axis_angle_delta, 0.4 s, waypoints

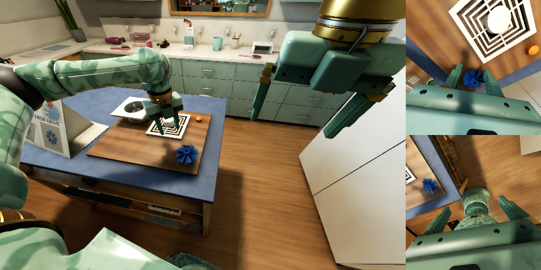R 411 -52 1108, 0 0 -100, 0 -100 0, 110. L 478 267 923, 0 -1 -100, 79 -62 1, 49. Base. Camera 189 28 1262, 64 24 -73, 35 -94 0

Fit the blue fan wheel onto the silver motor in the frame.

right position: 0.0 0.0 0.0; rotation: 0.72 -0.70 0.06 0.1
left position: -2.8 -7.2 -1.3; rotation: -0.46 0.32 -0.83 1.2
base: 0.0 0.0 0.0
